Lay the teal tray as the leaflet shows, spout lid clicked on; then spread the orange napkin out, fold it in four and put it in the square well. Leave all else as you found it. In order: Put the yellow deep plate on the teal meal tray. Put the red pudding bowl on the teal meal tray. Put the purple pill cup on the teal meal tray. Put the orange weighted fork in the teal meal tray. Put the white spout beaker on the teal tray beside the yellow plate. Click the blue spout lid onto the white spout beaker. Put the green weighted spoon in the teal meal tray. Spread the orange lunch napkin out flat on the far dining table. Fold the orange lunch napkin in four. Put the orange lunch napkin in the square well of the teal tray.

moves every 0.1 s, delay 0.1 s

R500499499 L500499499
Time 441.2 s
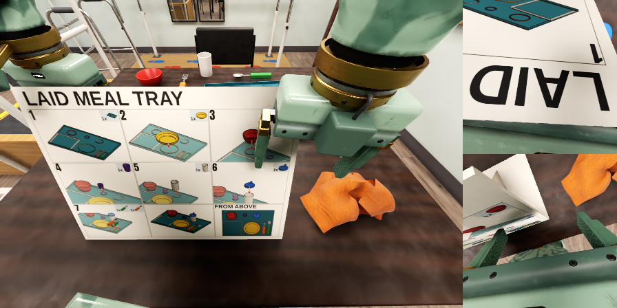C552 R528547285501600500599500486110e600502278 L435553314500600499401500514110e385486263 E508552

L500495502
L501490506
R500500500 L502484507
L501481505
L500484503
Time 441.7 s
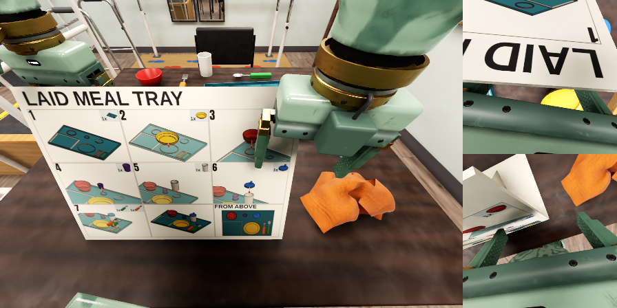C552 R528547285501600500599499486110e600502278 L436547317500600499401500514110e388483263 E508552

L500492501
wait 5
L500499499
hold
hold
hold
R500498499 L500498499
R500494498e500494497 L500494498e503491496
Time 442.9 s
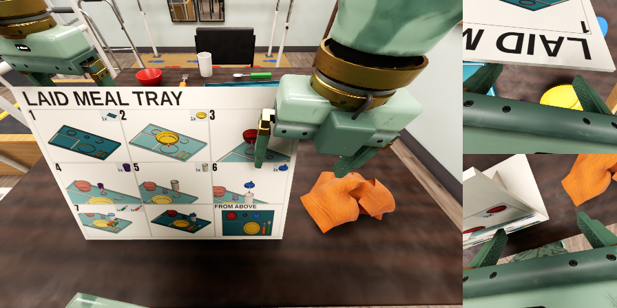C552 R528547285501600500599499486110e600501278 L436545317500600499401500514110e388482263 E508552

R500489498e500487494 L500489498e506482493
R500485498501500500500e500482491 L500484498501500500500e508475493
R500481498e499478490 L500480498e508472493
R500477499e499475488 L500477499e508470493
R500473499e498472487 L500473499e509469493
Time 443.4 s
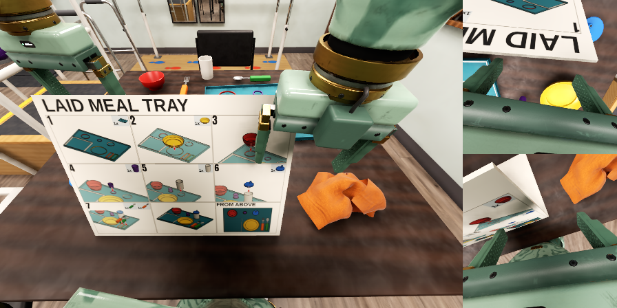C552 R529547288501600501599500486110e600499277 L436545320500600500401500514110e393477263 E508552

R500472499e498472487 L500471499e509470493
R500475499e498474489 L500474499e507473494
R500478499e498477490 L500478499e505475495
R500478500501500500500e498477490 L500479499e505476496
R500479500e498477491 L500480499e504477496
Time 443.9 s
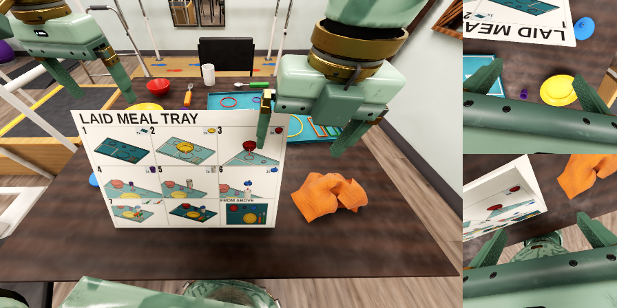C552 R530546295501600501599499486110e600497278 L437543327500600500401500514110e398474267 E508552

R500479499e498477491 L500478499501500500500e504477497
R500478499e498476491 L500477500e505476496
R500478499e498476491 L501477500e505477497
R500479499e498478492 L500479500e504478498
R500478500e498477492 L500479500e504477498
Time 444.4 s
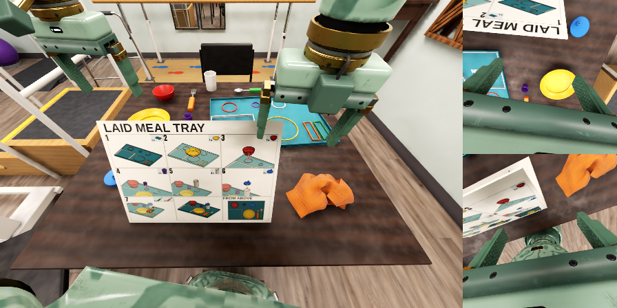C552 R531546301501600502599500486110e600497279 L438544333500600500401500514110e401474272 E508552

R500476500e497475491 L500477499e504476498
R500476499e497475491 L500476499e504476498
R500477499e497475492 L500476500e504477498
R500477500500500500500e497476492 L500477500e505477498
R501480500e498478493 L500479500e504479498
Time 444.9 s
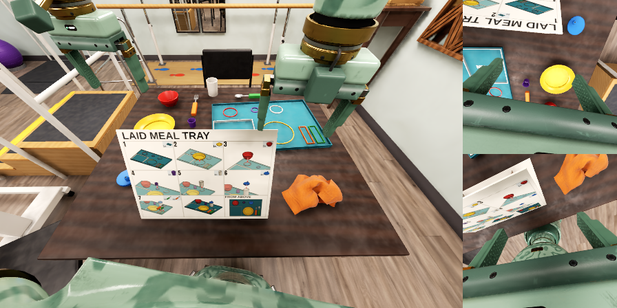C552 R532547307501600502599500486110e599496281 L439544339500600500401500514110e404474276 E508552

R501480500e498478493 L500480499e503480499
R500479500e497478494 L500479499e503480499
R500479500e497478494 L500479500500500500500e503480499
R500479500e497478494 L500479500e502481500
R500479500e498478494 L500479500e501481500
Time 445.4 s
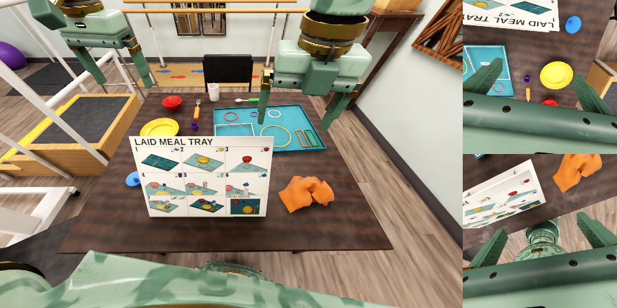C552 R533547312501600501599500486110e599496282 L440545344500600500401500514110e406475281 E508552

R500480500e498478495 L500480500e501482500
R500479500500500500500e497478495 L500480500e501482501
R500479500e497478495 L500479500500500500500e501482501
R500483500e498480496 L500482500e501483501
R501487500e499483497 L500487500e500485502
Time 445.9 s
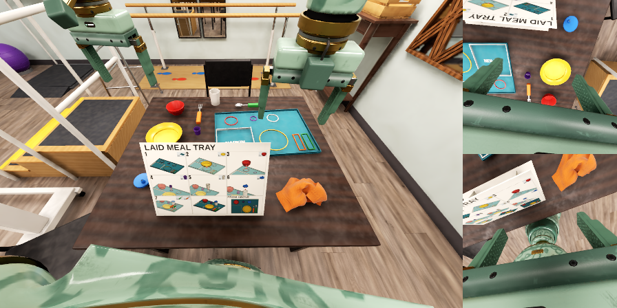C552 R533548316501600501599500486110e598496284 L440546348500600500401500514110e407477285 E508552

R501491500499500500500e499488498 L500491500e500489502
Re499494499 L501496500
R500499500
L500499500499500500500
hold
